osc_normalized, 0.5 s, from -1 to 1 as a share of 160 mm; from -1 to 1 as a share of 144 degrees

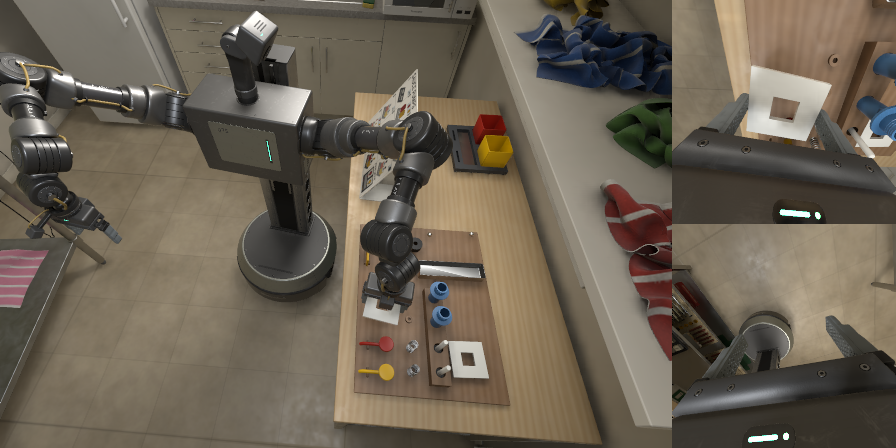R 511 -302 153, 0 0 -100, 0 -100 0, 110. L 504 511 108, 1 0 -100, 3 100 0, 91. Base. Camera 827 438 949, -54 -11 -84, -23 97 2

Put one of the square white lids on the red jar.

[0.000, 0.000, 0.000, 0.000, 0.000, 0.000, -1.00, -0.003, -0.005, 0.080, 0.000, 0.000, 0.000, -0.50, 0.000, 0.000, 0.000]
